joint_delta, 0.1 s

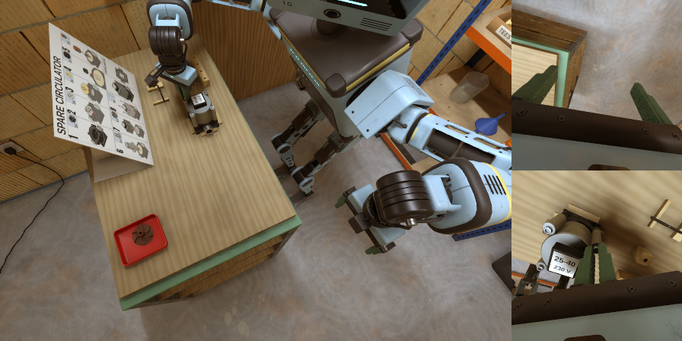R joints 130 33 -92 96 -78 95 29, 510 -148 147, -1 -1 -100, 57 -82 0, 8. L joints 59 114 -12 121 119 -98 23, 306 463 232, 0 0 -100, 0 100 0, 110. Torso joints 405. Base. Camera 589 470 838, -21 -36 -91, -89 46 3

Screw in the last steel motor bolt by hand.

R514499475498509480794492 L495498501500498501501500 T501 B500500500
